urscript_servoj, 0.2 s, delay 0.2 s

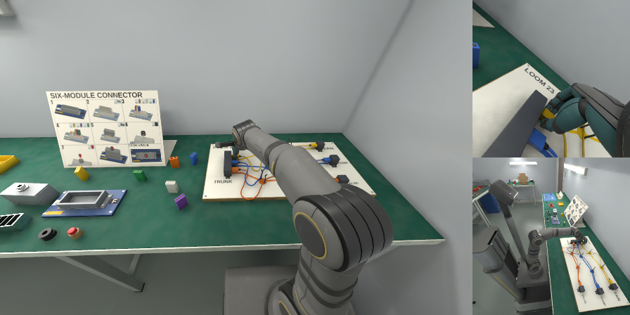R joints -22 6 -4 99 -13 37 31, 524 145 43, 3 11 -99, 100 -6 3, 13, tips 10 27 105, 17 53 105, 3 53 106. Torso joints 275. Base. Camera 23 156 475, 75 -2 -66, -3 -100 0
servoj([-0.3920, 0.1058, -0.0775, 1.7269, -0.2223, 0.6543, 0.5462])
rq_move(212)
set_thumb([0.010, 0.027, 0.105])
set_index([0.017, 0.053, 0.105])
set_middle([0.003, 0.053, 0.106])
set_torso([0.275])
set_base([0.000, 0.000, 0.0000])

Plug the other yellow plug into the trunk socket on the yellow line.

servoj([-0.4056, 0.0958, -0.1101, 1.7310, -0.3203, 0.7053, 0.7643])
rq_move(179)
set_thumb([0.011, 0.020, 0.105])
set_index([0.017, 0.059, 0.105])
set_middle([0.003, 0.058, 0.106])
set_base([0.000, 0.000, -0.0002])
